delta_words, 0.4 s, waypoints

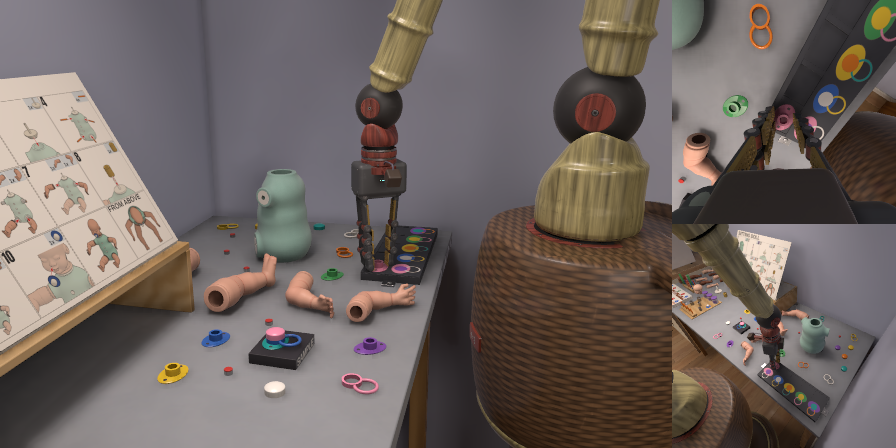R 75 398 1106, 0 100 0, 96 0 28, 30. Base. Camera 437, 0 29 96, 100 1 0

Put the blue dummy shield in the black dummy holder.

R left 5 up 32 near 4 tipaway 0 open 10 B500500500
